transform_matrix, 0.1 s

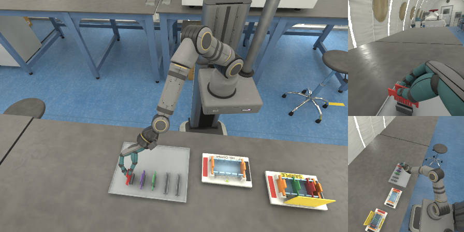R 501 -427 937, 75 -10 -66, -13 -99 0, 0, tips 13 35 104, 17 47 104, 4 46 104. Camera 723 -250 1576, -59 -1 -81, 2 100 -2
matrix: 0.654 -0.130 0.745 0.501 -0.082 -0.992 -0.101 -0.427 0.752 0.005 -0.659 0.937; gripper: 0.000; thumb: 0.013 0.035 0.104; index: 0.017 0.047 0.104; middle: 0.004 0.046 0.104

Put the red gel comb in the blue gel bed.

matrix: 0.654 -0.130 0.745 0.500 -0.082 -0.992 -0.100 -0.397 0.752 0.005 -0.659 0.981; thumb: 0.013 0.042 0.101; index: 0.018 0.043 0.103; middle: 0.004 0.043 0.102
